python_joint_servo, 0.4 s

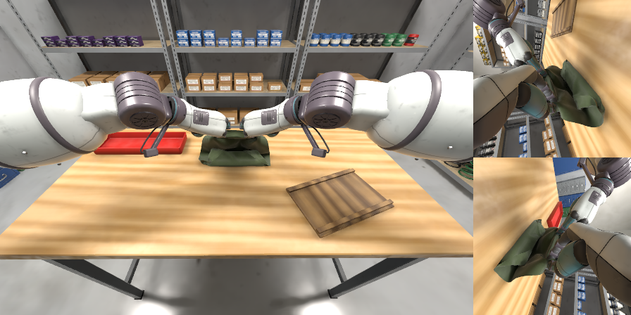R joints 126 56 -89 126 59 -41 -21, 724 -64 123, 72 1 -69, 0 100 1, 0, tips 20 51 151, 29 67 154, 6 64 152. L joints 119 56 -80 127 60 -45 -26, 725 75 122, 73 0 -69, 0 100 0, 0, tips 19 -52 152, 28 -68 155, 6 -65 153. Torso joints 274. Base. Head 0 42. Camera 263 0 430, 74 0 -67, 0 -100 0
right.servo_j([2.205, 0.970, -1.545, 2.207, 1.033, -0.721, -0.370])
right.gripper.move(0.000)
right.move_thumb(0.020, 0.051, 0.151)
right.move_index(0.029, 0.067, 0.154)
right.move_middle(0.006, 0.064, 0.152)
left.servo_j([2.082, 0.983, -1.404, 2.208, 1.049, -0.781, -0.446])
left.gripper.move(0.000)
left.move_thumb(0.019, -0.052, 0.152)
left.move_index(0.028, -0.068, 0.155)
left.move_middle(0.006, -0.065, 0.153)
torso.move(0.274)
base.move(0.000, 0.000, 0.000)
head.move(0.002, 0.736)

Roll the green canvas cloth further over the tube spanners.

right.servo_j([2.003, 1.034, -1.495, 2.398, 0.483, -0.748, -0.164])
right.move_thumb(0.024, 0.071, 0.143)
right.move_index(0.029, 0.050, 0.147)
right.move_middle(0.007, 0.061, 0.151)
left.servo_j([1.899, 1.052, -1.382, 2.397, 0.526, -0.752, -0.254])
left.move_thumb(0.024, -0.072, 0.144)
left.move_index(0.029, -0.050, 0.148)
left.move_middle(0.006, -0.060, 0.150)
